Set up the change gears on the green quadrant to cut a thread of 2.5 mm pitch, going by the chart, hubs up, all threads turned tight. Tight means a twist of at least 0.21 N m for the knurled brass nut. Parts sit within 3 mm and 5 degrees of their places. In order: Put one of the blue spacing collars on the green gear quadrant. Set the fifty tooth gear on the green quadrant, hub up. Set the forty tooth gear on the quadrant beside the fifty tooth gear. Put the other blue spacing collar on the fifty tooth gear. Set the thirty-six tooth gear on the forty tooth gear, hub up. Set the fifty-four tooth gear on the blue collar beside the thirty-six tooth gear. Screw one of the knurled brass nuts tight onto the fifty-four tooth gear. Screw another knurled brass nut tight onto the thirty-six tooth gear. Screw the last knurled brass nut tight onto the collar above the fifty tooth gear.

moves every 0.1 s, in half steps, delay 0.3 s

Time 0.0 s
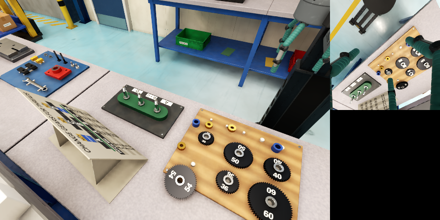C548 R593582366501600500586499448128e642482379

hold
B500497500
B500490499
B500480497
B500469496
B500460495
B500452494
B501445493
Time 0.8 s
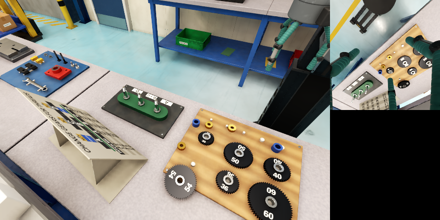C548 R586582370500600500585500448128e636482383

B501439493
B501436492
B502433492
B502432491
B503432492
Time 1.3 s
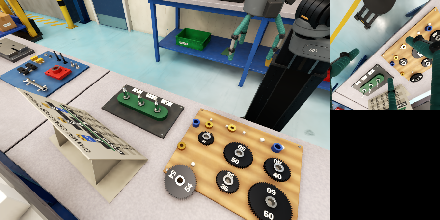C548 R562582386501600500584500446128e615482396

B503435492
B503438492
B504443493
B503449494
B502457495
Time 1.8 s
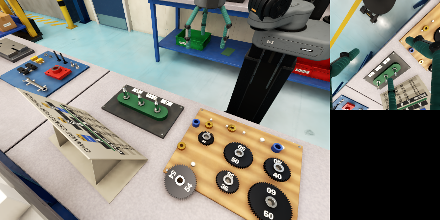C548 R529582408501600500582499443128e583482417

B503465495
B502479496
hold
hold
hold
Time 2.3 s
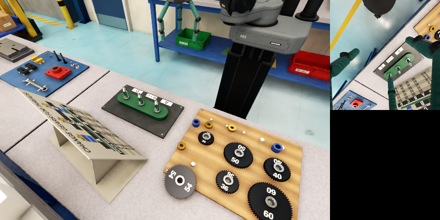C548 R507582423501600500581499441128e559482431

hold
hold
hold
hold
hold
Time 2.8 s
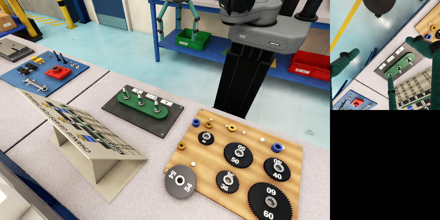C548 R507582423501600500581500441128e558482432

E510502
E535508
E569515
E599522
E617526
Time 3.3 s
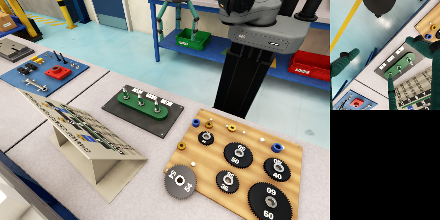C548 R507582423501600500581499441128e558482432

E617527
E598522
E565515
hold
hold
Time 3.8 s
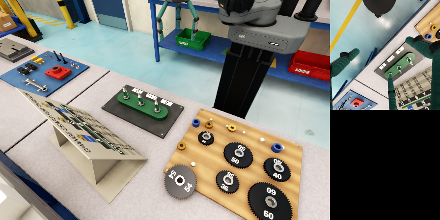C548 R507582423501600500581499441128e558482432

hold
hold
hold
hold
R504506477497506497460
R508512450493512496460
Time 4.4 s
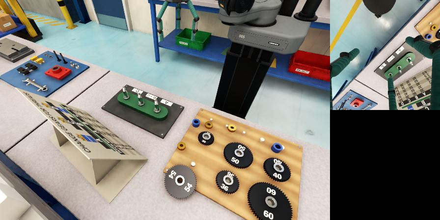C548 R507582423501600500581499441128e558482432

R515518421488516495460
R520522405487520494460
R525524396488522493460
R528524393486522491460
R531524395485522493460
R535524399485520493462
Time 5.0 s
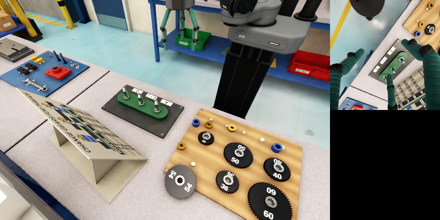C548 R510586408504600493573492432104e555482427

R543524400485520490500
R548524402486522488500
R556524406486522488500
R562524411485520490500
R568522416485518490500
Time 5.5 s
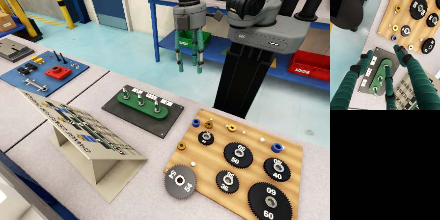C548 R521593378511597479555477420054e552484413

R574522421485514490500
R582522428486508491500
R587522434485502493500
R591522441484500494500
R592522450484500494500
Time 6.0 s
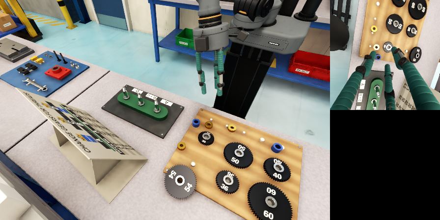C548 R536599357516593467540464416048e555485404

R576518462488500495500e538510458
R560514475490500497500e541512467
R556512480490500497500e539512475
R562514482493500496500e539514475
R579522478493498496500e549522470
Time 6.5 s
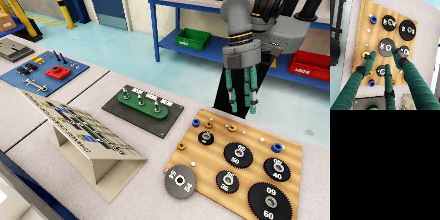C548 R559605342520588456536452420048e562488392

R591534472494498498500e552530463
R592548475e555540463
R576560478e558552468
R557572485500502500500e543568474
R542574491
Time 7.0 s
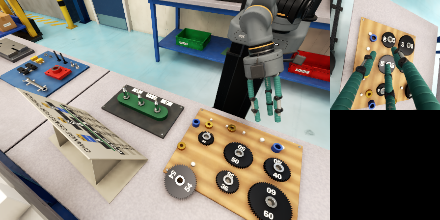C548 R579610335524583450535444425048e574493384

R521564494
R507546498
R502522501
hold
hold
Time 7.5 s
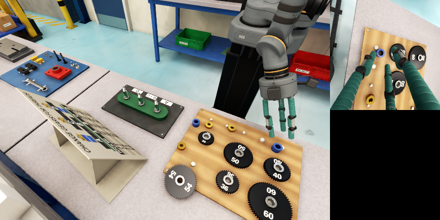C548 R593628331524583449534444425048e582510376

hold
hold
R502512491
R506522484
R507526482
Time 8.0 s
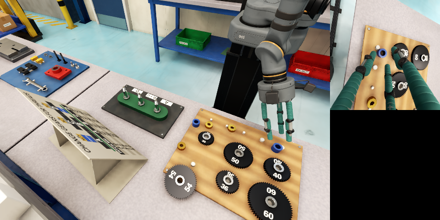C548 R593631331523583449534444425048e581512375

R506524484
R507524485
R507526485
R506524487
R505518491500500500483
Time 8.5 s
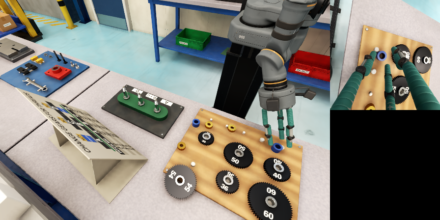C548 R594636328523583449534444424048e582517371

R501510496
R500504500
R500502500
hold
hold
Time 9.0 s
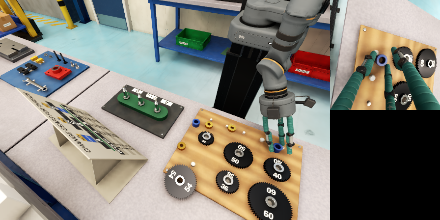C548 R595642325524583449535444425044e583523368

hold
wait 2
R500496500
R500476500
R498450499
R493428502500506500500
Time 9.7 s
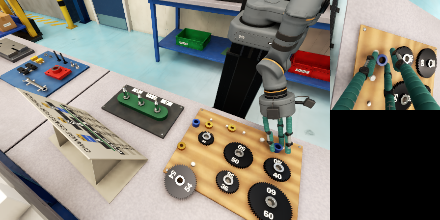C548 R595642325523583449534444425038e583523368

R484416507500512500500
R466416516500518500500
R448424524500522500500
R429442532498524499500
R414460540498522499500e476468553
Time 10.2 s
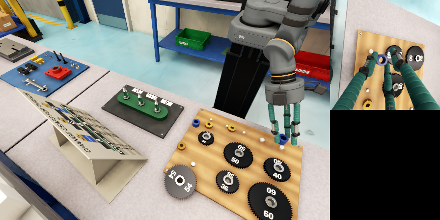C548 R593625326520583448530444422038e586509374

R402478545501524498500e469486550
R399490548503524500500
R398498547500524500500
R398500547500524500500
R398500550502524501500
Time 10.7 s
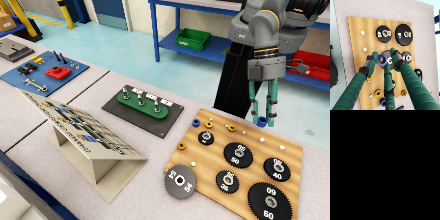C548 R572613336508583445512444418038e583497388

R398500550502524501500
R399500548500526500500
R399500548500526500500
R399500548499524502500
R401500550500524503500
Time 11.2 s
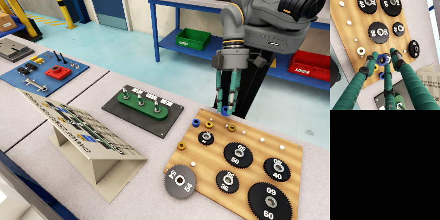C548 R544613349496583444493444417038e569497396

R399500548502524501500
R399500548500524500500
R398500550500524500500
R399500548499524502500
R399500548500526503500
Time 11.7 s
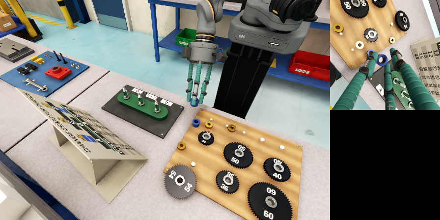C548 R517614362484583447475444421038e555499404

R399498548502526501500
R399498548502524501500
R398498550499524502500
R399500551499524502500
R401500550500526503500
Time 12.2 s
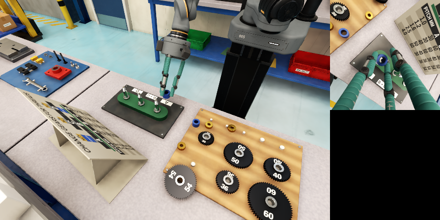C548 R489614375472583452457445428038e541502410

R399498548500526503500
R399498548500524503500
R400498547499524502500
R404500545499524502500
R426506535500520503500
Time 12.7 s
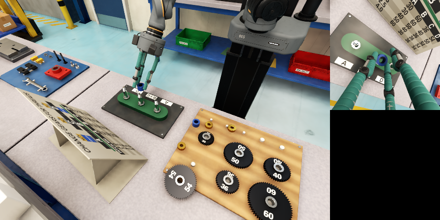C548 R462614389462583460442444440038e528506416

R451508524500516503500
R475506511
hold
hold
hold
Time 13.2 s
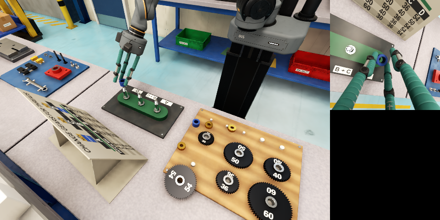C548 R442616398455583467433444451038e516511421

hold
hold
R501498498
hold
R501500498
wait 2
